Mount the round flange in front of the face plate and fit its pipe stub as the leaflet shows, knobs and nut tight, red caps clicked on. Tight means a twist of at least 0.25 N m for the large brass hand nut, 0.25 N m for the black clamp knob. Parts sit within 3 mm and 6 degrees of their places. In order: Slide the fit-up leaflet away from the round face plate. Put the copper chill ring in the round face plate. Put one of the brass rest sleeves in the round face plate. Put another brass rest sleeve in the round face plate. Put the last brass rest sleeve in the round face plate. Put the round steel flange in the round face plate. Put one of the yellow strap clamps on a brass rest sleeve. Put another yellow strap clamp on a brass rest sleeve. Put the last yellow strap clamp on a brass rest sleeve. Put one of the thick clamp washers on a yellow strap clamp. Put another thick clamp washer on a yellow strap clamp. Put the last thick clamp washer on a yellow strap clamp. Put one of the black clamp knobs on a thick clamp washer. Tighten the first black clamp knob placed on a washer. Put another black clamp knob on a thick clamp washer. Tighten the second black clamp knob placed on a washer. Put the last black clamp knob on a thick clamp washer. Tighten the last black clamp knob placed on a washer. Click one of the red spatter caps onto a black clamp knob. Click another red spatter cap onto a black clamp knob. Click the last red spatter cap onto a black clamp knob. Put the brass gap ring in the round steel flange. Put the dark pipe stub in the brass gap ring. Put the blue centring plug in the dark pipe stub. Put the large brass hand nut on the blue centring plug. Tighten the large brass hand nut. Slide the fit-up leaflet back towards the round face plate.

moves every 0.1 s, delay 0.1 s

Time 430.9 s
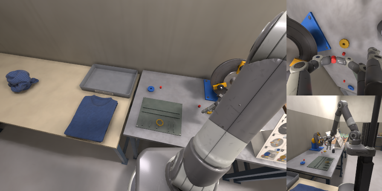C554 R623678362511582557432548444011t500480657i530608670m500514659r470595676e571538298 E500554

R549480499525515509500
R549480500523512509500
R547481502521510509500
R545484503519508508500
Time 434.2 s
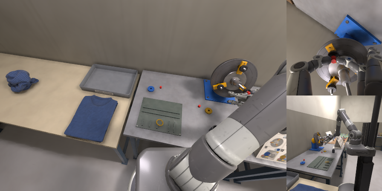C554 R664666373519545587411545496010t500480657i530608670m500514659r470595676e596554302 E500554

R501501504r500499500
hold
R500501503
R500501501
R500500500
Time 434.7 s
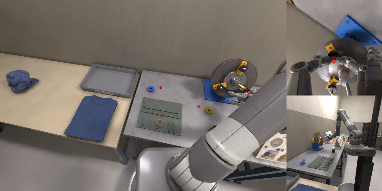C554 R664666373519545587411545496010t500480657i530608670m500514659r470595676e596554302 E500554

R500499499
R499499498
hold
hold
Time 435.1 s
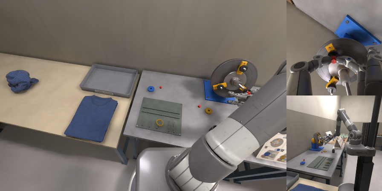C554 R664666372519545587411545496010t500480657i530608670m500514659r470595676e595554302 E500554

hold
R501501502
R501502504
R501502505
R501502505
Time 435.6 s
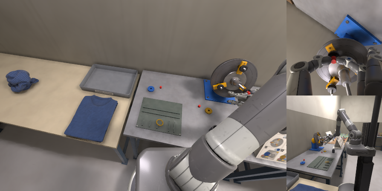C554 R664666373519545587411545496010t500481657i530608670m500514659r470595676e596554302 E500554

R501502505
hold
R500501501
R500499498
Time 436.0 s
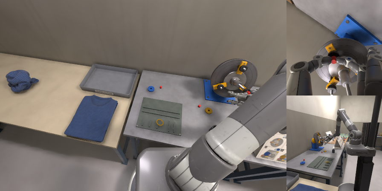C554 R664666374519545587411545496010t500481657i530608670m500514659r470595676e596554302 E500554

R500499498
R500499497
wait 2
Rt500508496m500486492
Rt500503499m500495498
Rt500499500m500501500
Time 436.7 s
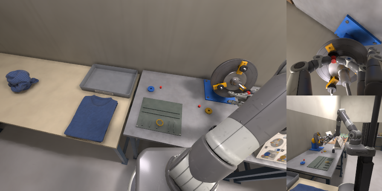C554 R664666373518545587411545496011t500480658i530608670m500514660r470595676e595554302 E500554

Rt500498500m500502500
Rt500497499m500502499
hold
Rm500501499
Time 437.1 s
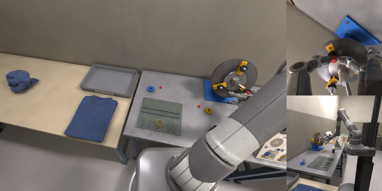C554 R664666372519545587411545496017t500477657i530608670m500517659r470595676e595554302 E500554

Rt500500501
R499499499t500501500
R497495492i500501499m500501500r500502499
R496492484i500508494m500502501r500515492
R494492482499500500500i500509493r500520489
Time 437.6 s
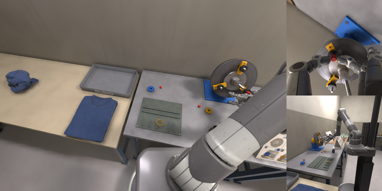C554 R663664369519545587411545496018t500477657i530610669m500518659r470599674e594552299 E500554

R492495486497499500500i500511492r500520488
R485499491493498499500i500510492r500515489
R476504493489498499500m500501500r500510492
R466511494484498500500i500504496
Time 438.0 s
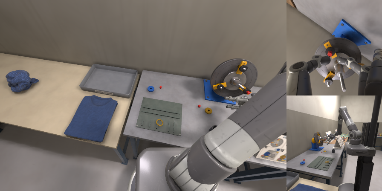C554 R656664364518553583411545490019t500477657i530623659m500519660r470621660e588546297 E500554

R460518496480497500500t500500501r500504497
R459523497479496500500i500502498
R458526498479495500500i500505496e475491505
R459527499478495501500e478494508
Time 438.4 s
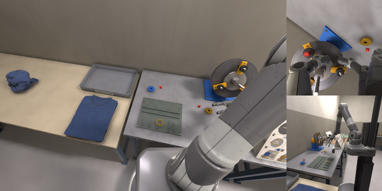C554 R641672362514573567412541474019t500477658i530621660m500520660r470625657e578541298 E500554

R459527501478495501500i500502498
R463525505479496501500
R466524508480496502500
R470521511482495502500
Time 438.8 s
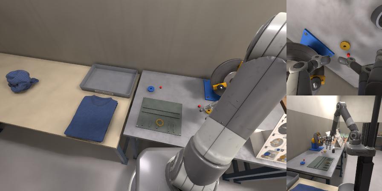C554 R622685362508592539415527455019t500477658i530624657m500520660r470625657e566541307 E500554

R472520513482495502500
R473518515482495502500
R475517520482496502500
R478516524483496502500
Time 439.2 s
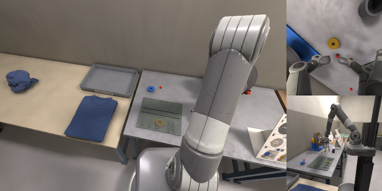C554 R610693368503599515418511444019t500477658i530624657m500520660r470625657e552550325 E500554

R484515522486496502500
R491515515491498502500
R497513507496499501500
R500510502
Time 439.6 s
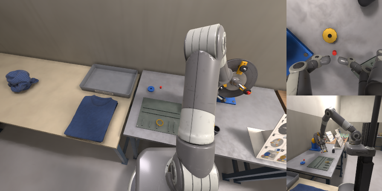C554 R605700375500600500420500440019t500477658i530624657m500520660r470625657e546561336 E500554

R500507501
hold
R499501500
hold
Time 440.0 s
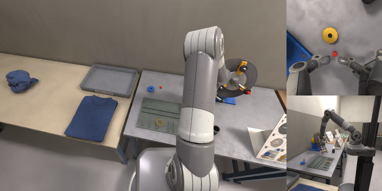C554 R605702375500600500420500440019t500477658i530624657m500520660r470625657e546563337 E500554

hold
hold
R499507499t500495500m500505500
R498514499
R498517499
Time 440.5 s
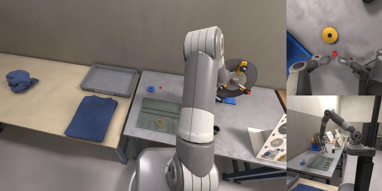C554 R605704375500600500420500440024t500475658i530624657m500522660r470625657e547564338 E500554

R499516499m500502500
R499514499
R499511499
R500505500
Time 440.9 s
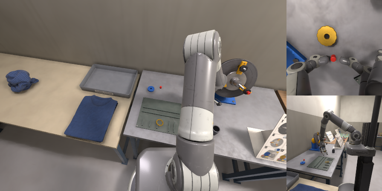C554 R604711375500600500420500440029t500473658i530624657m500525660r470625657e548568340 E500554

hold
hold
Rt500505500m500496500
Rt500506500m500495500
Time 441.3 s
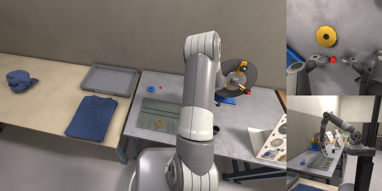C554 R604711375500600500420500440028t500473658i530624657m500525660r470625657e548568341 E500554

Rm500495500
Rt500504500m500495500
Rm500495500
Rt500503500m500495500
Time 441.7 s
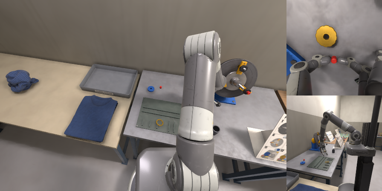C554 R604711374500600500420500440017t500479658i530624657m500519660r470625657e548568341 E500554

Rt500503500m500495500
Rt500500499m500498499
Rt500502497i500495504m500494496r500497503
Rt500505496i500493506m500490494r500493506
Rt500506496i500492506r500491508
